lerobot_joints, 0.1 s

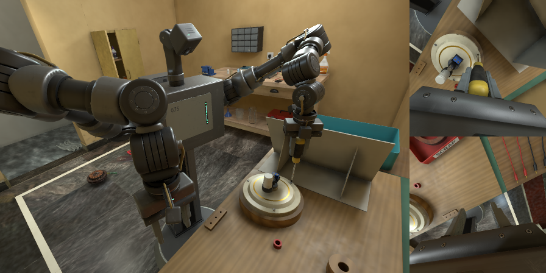R joints 135 33 -126 111 -69 31 -18, 490 -271 247, 1 0 -100, 0 -100 0, 56. L joints 128 31 -116 116 -71 27 127, 471 228 226, 0 0 -100, 70 71 -1, 29. Torso joints 690. Base. Camera 783 -356 634, -74 47 -48, 57 82 -7
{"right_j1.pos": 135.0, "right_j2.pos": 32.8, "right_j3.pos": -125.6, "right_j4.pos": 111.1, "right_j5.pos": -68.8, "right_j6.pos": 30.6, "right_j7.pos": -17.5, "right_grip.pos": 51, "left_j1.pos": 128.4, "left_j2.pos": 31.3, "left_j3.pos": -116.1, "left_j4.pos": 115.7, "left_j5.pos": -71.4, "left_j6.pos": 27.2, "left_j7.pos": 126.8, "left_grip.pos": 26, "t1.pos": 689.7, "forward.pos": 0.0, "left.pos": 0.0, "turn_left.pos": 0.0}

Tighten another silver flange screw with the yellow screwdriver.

{"right_j1.pos": 134.9, "right_j2.pos": 32.6, "right_j3.pos": -125.6, "right_j4.pos": 110.9, "right_j5.pos": -68.8, "right_j6.pos": 30.7, "right_j7.pos": -17.6, "right_grip.pos": 51, "left_j1.pos": 128.2, "left_j2.pos": 31.3, "left_j3.pos": -116.3, "left_j4.pos": 115.9, "left_j5.pos": -71.3, "left_j6.pos": 26.6, "left_j7.pos": 126.5, "left_grip.pos": 0, "t1.pos": 689.3, "forward.pos": 0.0, "left.pos": 0.0, "turn_left.pos": 0.0}
